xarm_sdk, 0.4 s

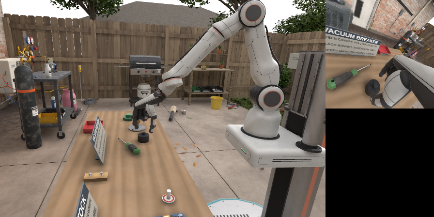R 611 -121 73, 2 4 -100, 83 -56 0, 44, tips 22 21 177, 21 111 178, 9 62 105, -14 57 94, -30 56 85. Camera 614 845 460, -10 -95 -28, -100 9 4
arm.set_servo_cartesian([611.0, -121.4, 72.6, -179.8, -2.5, 55.9])
arm.set_gripper_position(272)
arm.move_thumb(21.5, 21.5, 176.9)
arm.move_index(21.2, 110.8, 178.0)
arm.move_middle(9.1, 61.8, 105.1)
arm.move_ring(-14.3, 57.3, 93.6)
arm.move_little(-30.1, 55.6, 84.8)

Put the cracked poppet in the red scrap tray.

arm.set_servo_cartesian([608.4, -142.9, 111.8, -181.5, -14.2, 46.9])
arm.set_gripper_position(104)
arm.move_thumb(21.5, 40.1, 176.9)
arm.move_index(21.3, 90.6, 178.1)
arm.move_middle(8.7, 61.9, 104.6)
arm.move_ring(-14.3, 57.2, 93.5)
arm.move_little(-29.5, 55.7, 85.0)
